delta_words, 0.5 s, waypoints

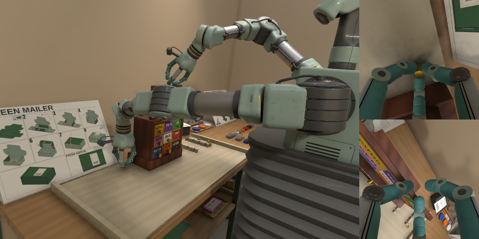R -32 70 972, -53 76 38, 21 -32 92, 21, tips 0 -18 146, 17 9 146, -16 10 147. L -201 425 863, -1 99 14, -89 -7 44, 11, tips 0 13 146, 11 -6 146, -13 -7 146. Base. Camera 456, 2 24 97, 100 -9 0

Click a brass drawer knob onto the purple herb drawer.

R down 10 tipright 1 open 12t500488504i500500500m492500503 L right 50 up 60 near 40 tipaway 5 cw 12 tipright 2 close 11t500488494i485508491m517509490 B500499500
